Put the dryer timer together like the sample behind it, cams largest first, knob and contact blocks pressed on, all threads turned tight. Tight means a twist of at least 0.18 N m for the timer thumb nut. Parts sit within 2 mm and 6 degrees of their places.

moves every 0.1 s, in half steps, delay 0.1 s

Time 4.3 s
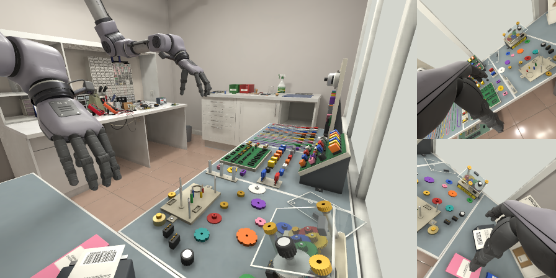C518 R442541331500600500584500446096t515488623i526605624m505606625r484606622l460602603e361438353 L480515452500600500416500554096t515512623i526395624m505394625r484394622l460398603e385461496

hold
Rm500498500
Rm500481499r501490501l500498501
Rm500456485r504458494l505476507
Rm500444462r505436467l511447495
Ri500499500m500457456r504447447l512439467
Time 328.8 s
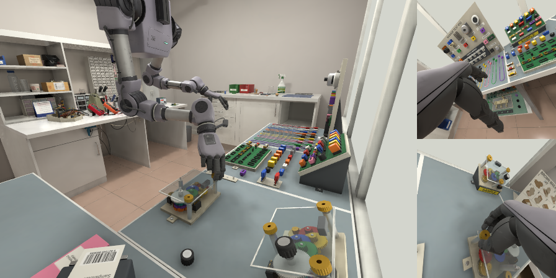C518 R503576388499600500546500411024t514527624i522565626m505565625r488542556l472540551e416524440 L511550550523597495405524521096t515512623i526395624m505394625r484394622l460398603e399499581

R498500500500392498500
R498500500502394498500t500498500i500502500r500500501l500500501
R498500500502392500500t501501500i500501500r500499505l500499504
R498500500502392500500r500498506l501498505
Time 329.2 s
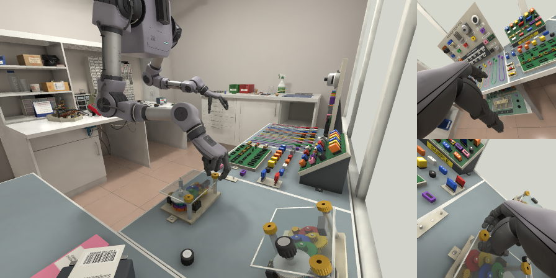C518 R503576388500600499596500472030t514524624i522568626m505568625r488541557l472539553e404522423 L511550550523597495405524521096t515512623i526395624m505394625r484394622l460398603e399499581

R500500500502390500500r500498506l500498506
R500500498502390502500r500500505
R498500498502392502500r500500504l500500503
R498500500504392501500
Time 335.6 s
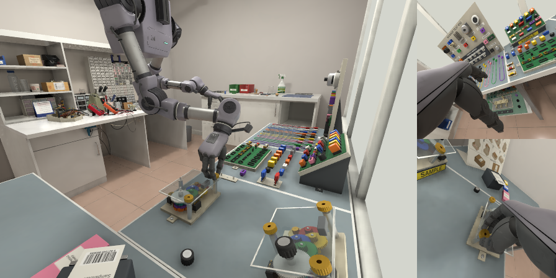C518 R503576388500600500432500427016t513531624i522562625m505562625r488543556l472540551e444521436 L511550550523597495405524521096t515512623i526395624m505394625r484394622l460398603e399499581

R502498500500542500500
R502498500500538502500
R502498500502522502500
hold
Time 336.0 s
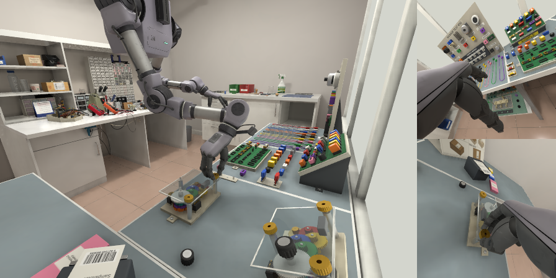C518 R503576388500600499417499445016t512531624i522562625m505563625r488543556l472540551e449519434 L511550550523597495405524521096t515512623i526395624m505394625r484394622l460398603e399499581

hold
R502498500500502500500
Rt512539481m500480490
hold
R502498500502498500500t510530488i499483494m500485493
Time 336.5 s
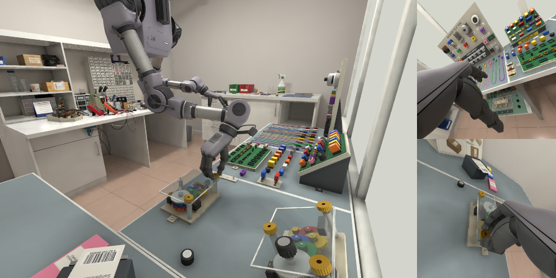C518 R503576388500600499416500446016t512531624i522562625m505563625r488543556l472540551e450519433 L511550550523597495405524521096t515512623i526395624m505394625r484394622l460398603e399499581

R502498500502478500500t503511497i499494498m500495498
R502498500500454500500t499500500i500501500m500501500
R502498500500432500500t499500500
R502500500500416500500t499500500m500501500
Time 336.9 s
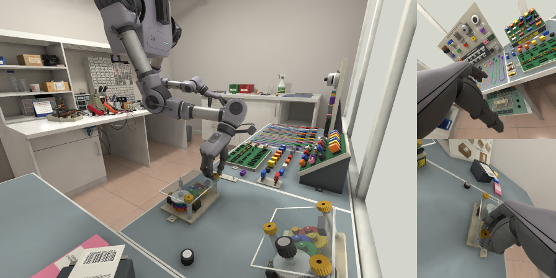C518 R503576388500600500432500427020t513529624i522565626m505564626r488543556l472540551e443521437 L511550550523597495405524521096t515512623i526395624m505394625r484394622l460398603e399499581

R500500500500410498500t499500499i500500499
R498500502500406498500t499498499i500502500m500502500
R498500502500406500500t500494499i501506500m500505499r500499503l500499502
R498502500500412500500t502495500m500506499r500498506l500498505
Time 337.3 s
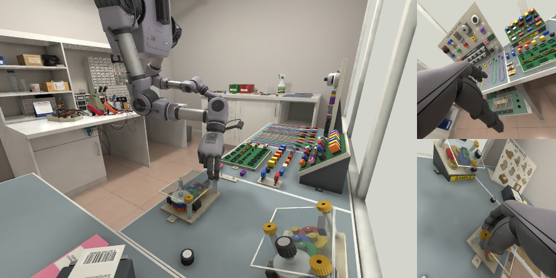C518 R503576388500600501493500400024t512527624i522565625m505566626r488543556l472540551e426523442 L511550550523597495405524521096t515512623i526395624m505394625r484394622l460398603e399499581

R498502500500426498500t503497501i500503500m500503500r500497507l501498506
R498500500500444498500t503500501m500500501r500498506l500499505
R500500500500468498500r500499504l500500504
Rt501502500m500499500r500500503
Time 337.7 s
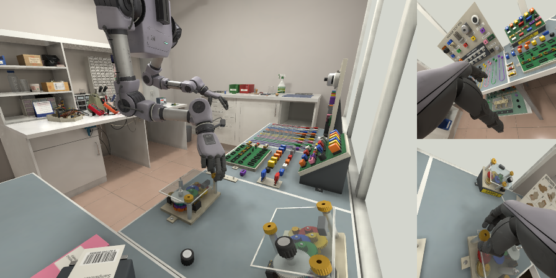C518 R503576388500600500542500409031t514523624i522569625m505570626r489540563l473538557e416523440 L511550550523597495405524521096t515512623i526395624m505394625r484394622l460398603e399499581

Rt500501500
R500500502500500500500
hold
R500500500
Rt500502500i500498500m500498500
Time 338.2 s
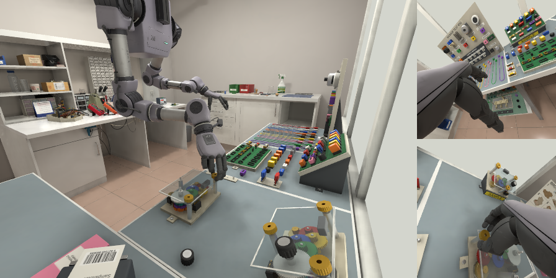C518 R503576388500600500543500410030t515525624i522569625m505569625r489540566l473538559e416523440 L511550550523597495405524521096t515512623i526395624m505394625r484394622l460398603e399499581

Rt500505500i500495500m500495500
R498502500i500495500m500495500
Rt500505500i499495500m500495500
Rt500499500i499495500m500495500
Rt500501500i500499500m500499500
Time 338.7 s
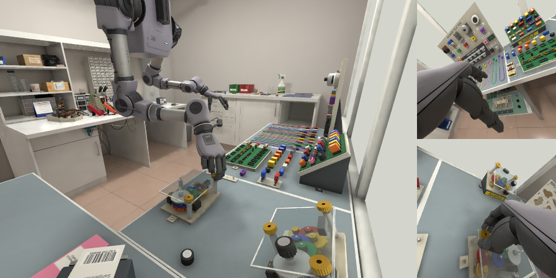C518 R503576389500600500543500410021t515528625i522564626m505564626r489540566l473538559e416523440 L511550550523597495405524521096t515512623i526395624m505394625r484394622l460398603e399499581

R500500500t501517495i499492497m500492496r500500499l500500499
Rt504534486i499485494m500486492r500500497l500500497
R500500500500502500500t505543478i498479491m500480489
R500500498500518500500r500500497
R500498498500536500500i498479491m500479489r500500497l500500498
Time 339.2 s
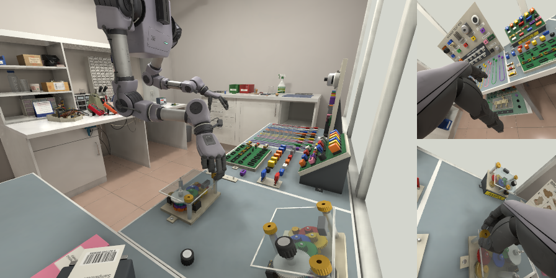C518 R503576389500600500541500409016t515531624i522562625m505563625r489540563l473538556e417523441 L511550550523597495405524521096t515512623i526395624m505394625r484394622l460398603e399499581

R500498498500544500500i498480492l500500498
R498498496500546500500t508540479m500477489r500500497l500500498
R496500497500546502500r500501497l500501498
R498500498500546502500
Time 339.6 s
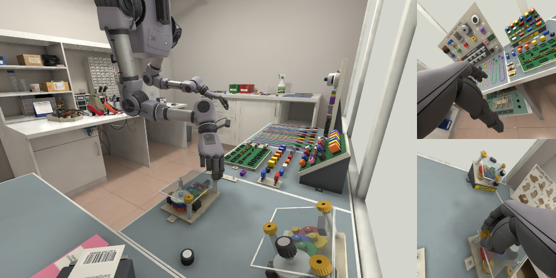C518 R503576389501600500515500401016t511531624i522561625m505564625r489540560l473538555e423523442 L511550550524597495405524521096t515512623i526395624m505394625r484394622l460398603e399499581

R498498498500546502500t512540479m500478489r500501498l500501498
R496498499500540502500
R496500499500526500500t515540479r500501498l500501498
R496500499500512500500
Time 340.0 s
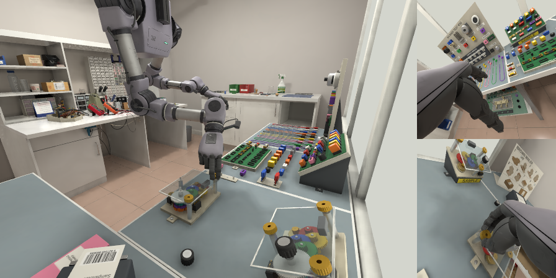C518 R504576388500600500481500402016t508531623i522560625m505564625r488541557l472539552e431523441 L511550550524597495405524521096t515512623i526395624m505394625r484394622l460398603e399499581

Rt516541478r500501499
hold
R498500500500500500500
hold
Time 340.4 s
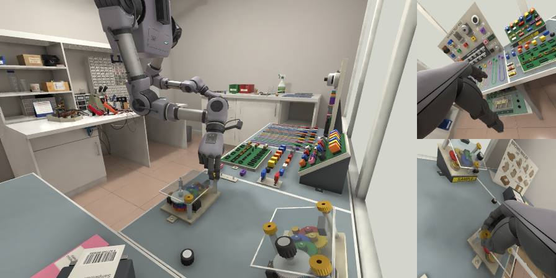C518 R503576388501600500478500402016t510531624i522560625m505564625r488543556l472540551e432523441 L511550550523597495405524521096t515512623i526395624m505394625r484394622l460398603e399499581

Rt516541478
hold
Rt514536483i499484494m500480491
Rt505516495i499493498m500491497
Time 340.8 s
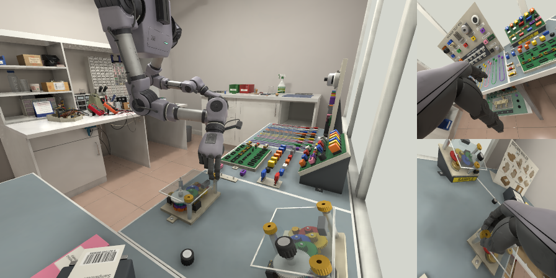C518 R503576388501600500479500402016t512531624i522561625m505564625r488543556l472540551e432523442 L511550550523597495405524521096t515512623i526395624m505394625r484394622l460398603e399499581

Rt498500500i500499500m500501500
Rt498500500i500500499
Rt499500500i500501500m500501500
hold
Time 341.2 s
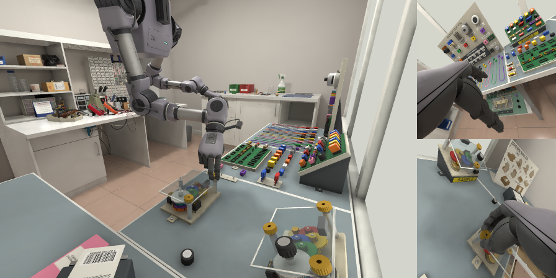C518 R503576388501600500479500402020t510528624i522562625m505566626r488543556l472540551e432523441 L511550550523597495405524521096t515512623i526395624m505394625r484394622l460398603e399499581

Rt500499499i500502500m500502500
Rt501494499i501506499m500506499r500499502l500499502
Rt504494500i501507500r500499505l500499504
Rt504496500m500504500r500497506l500499504
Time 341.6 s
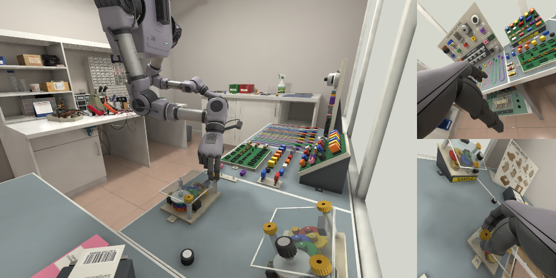C518 R503576389501600500478500402029t511524623i522568625m505568624r488542558l473539553e432523442 L511550550523597495405524521096t515512623i526395624m505394625r484394622l460398603e399499581

Rt503500501i500502501r500498506l500499505
Ri500499500m500503501r500499505l500499504
R500498498500500502500t501502500i500499500r500500504l500499504
Rt501501500m500504501
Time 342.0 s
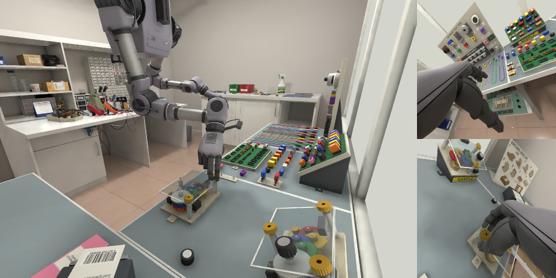C518 R503576389500600500478500402030t514524624i522569625m505569625r489540564l473538558e432523442 L511550550523597495405524521096t515512623i526395624m505394625r484394622l460398603e399499581

hold
hold
R498486500
R498474500m500502501
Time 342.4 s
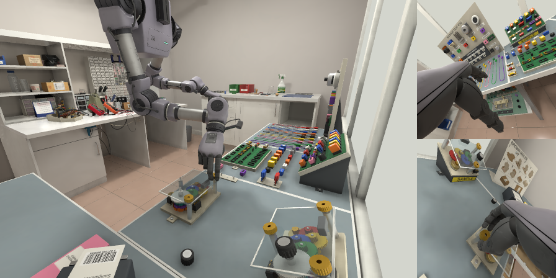C518 R503575388500600500478500402031t515525624i522569625m505572625r489540566l473538559e432523442 L511550550523597495405524521096t515512623i526395624m505394625r484394622l460398603e399499581

R500470500m500499500
R502476500m500497500
R500484500m500496499
R500494500
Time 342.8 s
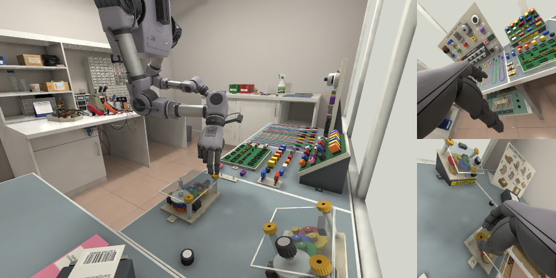C518 R503570388500600500478500402031t515525624i522569625m505571626r489540566l473538559e432523442 L511550550523597495405524521096t515512623i526395624m505394625r484394622l460398603e399499581

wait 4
Rt500499501i500502501m500499500
Rt500491502i501510503m500492496
Rt500479502i502523502m500481479
Rt501469499i503530499m500476460
